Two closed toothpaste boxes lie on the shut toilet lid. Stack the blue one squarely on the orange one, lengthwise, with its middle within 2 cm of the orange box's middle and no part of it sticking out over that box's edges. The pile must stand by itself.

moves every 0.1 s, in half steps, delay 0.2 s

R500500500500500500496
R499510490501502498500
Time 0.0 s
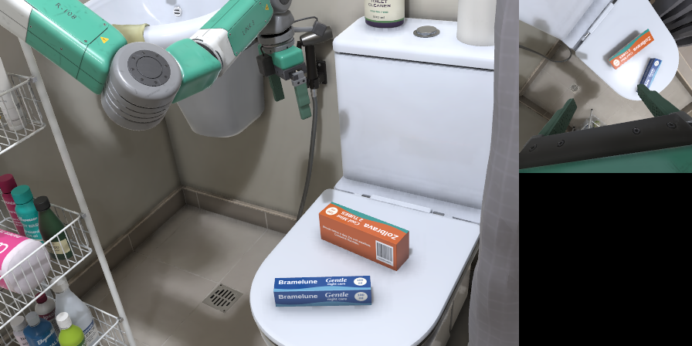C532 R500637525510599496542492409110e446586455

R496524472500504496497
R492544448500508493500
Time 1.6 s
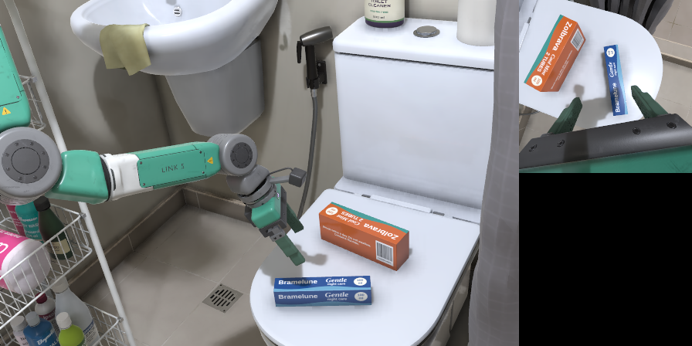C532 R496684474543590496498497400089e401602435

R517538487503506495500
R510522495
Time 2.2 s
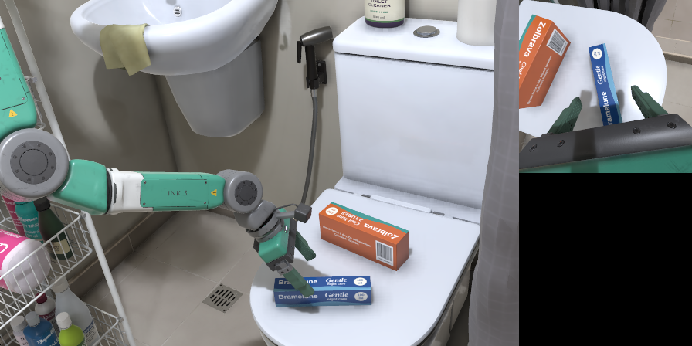C532 R500697467549587496490500400089e401605440

R507512500500500500490
R514526499500500500482
R522540499
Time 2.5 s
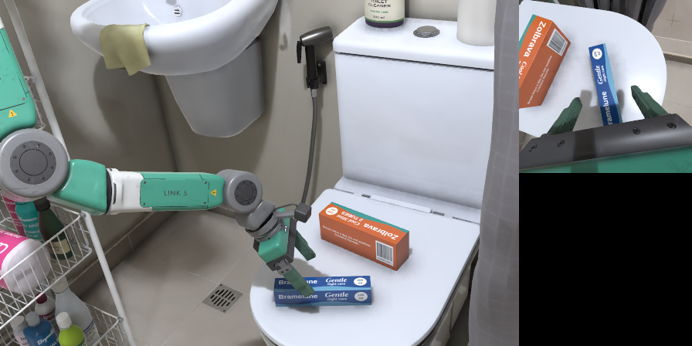C532 R500697467549587496490500400089e401605440

R523546497500500500493
R521542496
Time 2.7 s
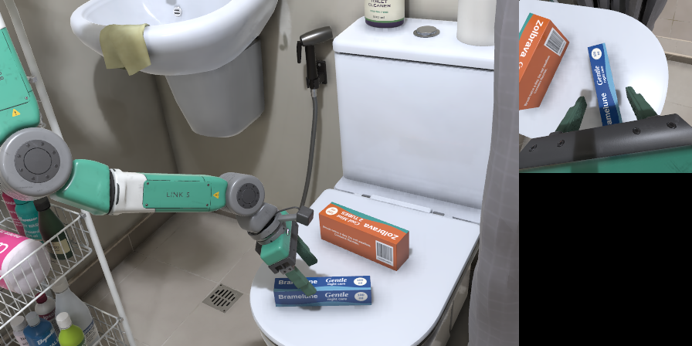C532 R501700467549587496490500400071e403605441

R515534498
R511524497
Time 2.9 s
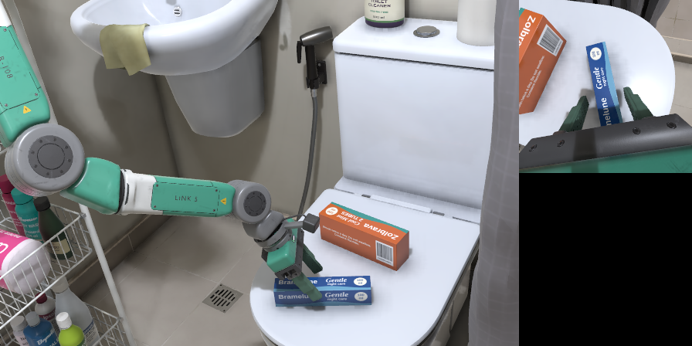C532 R504705467549587496490500400064e407606444

R505514499
R503506499
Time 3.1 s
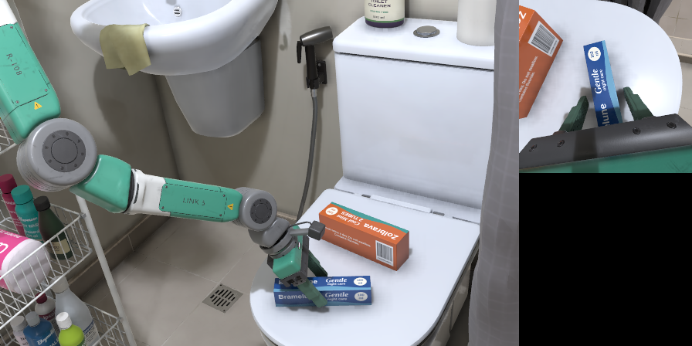C532 R506708467549587496490500400064e411606447

hold
R500500500
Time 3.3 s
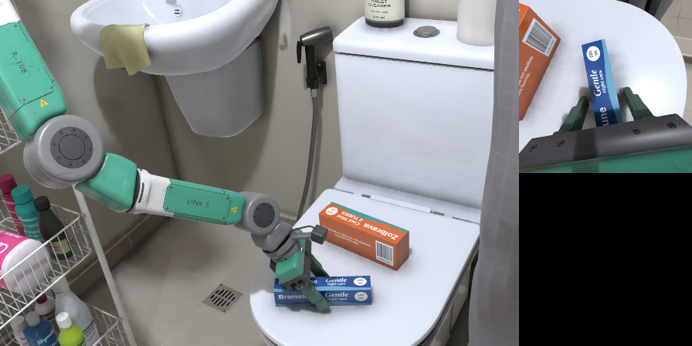C532 R506710467549587496491500400064e412606448

hold
hold
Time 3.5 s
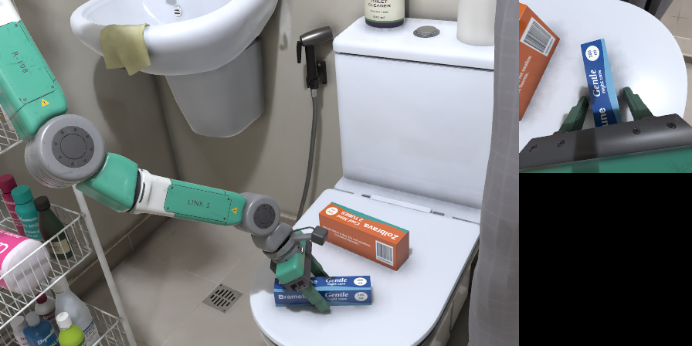C532 R506710466549587496490500400064e413606448

R500500500500500500471
hold
hold
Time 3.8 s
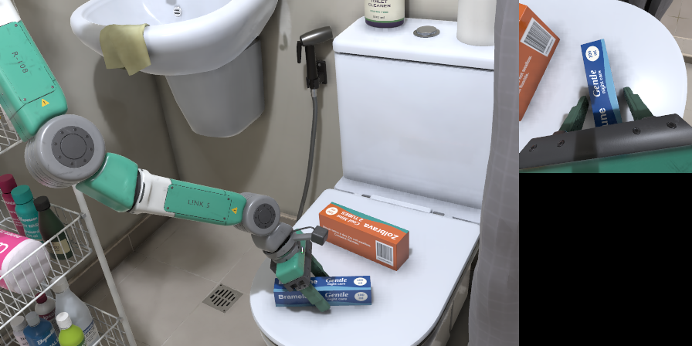C532 R506710466549587496490500400064e413606448

hold
R500490500
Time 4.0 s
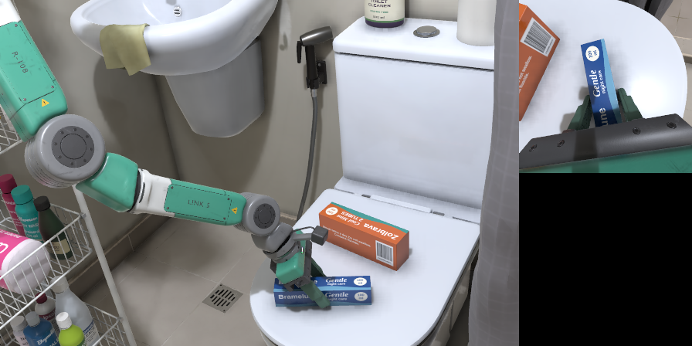C532 R506710466549587496490500400038e413606448

R502474501500502500500
R504454505500512500500
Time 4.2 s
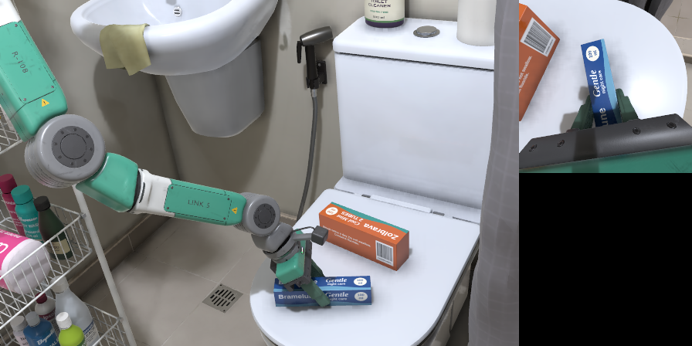C532 R506710466549587496490500400038e413606448

R509436512500524500500e474512505
R513428522500534500500
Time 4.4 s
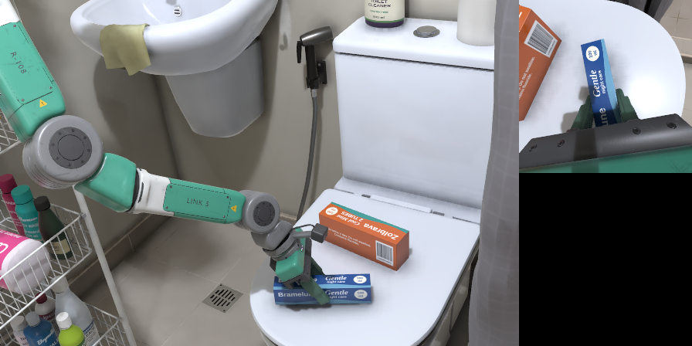C532 R506708467549587495490500401038e412605447

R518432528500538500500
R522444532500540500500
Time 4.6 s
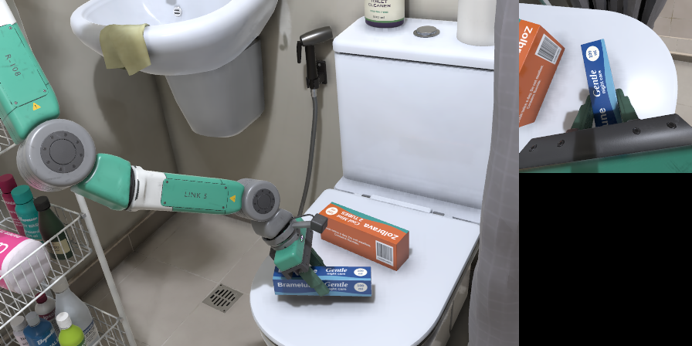C532 R507702467548587492483500402038e409606447

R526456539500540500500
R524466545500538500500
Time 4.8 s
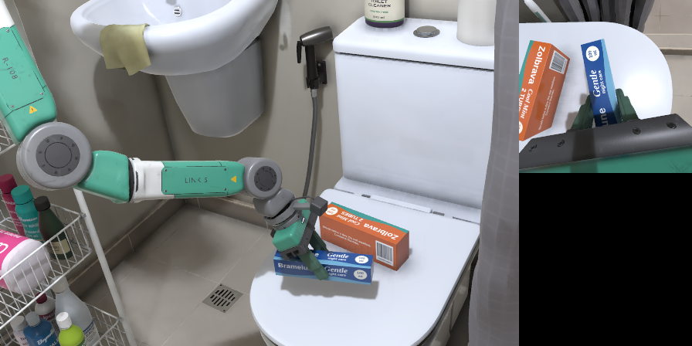C532 R509695470546587486470501405038e408608449

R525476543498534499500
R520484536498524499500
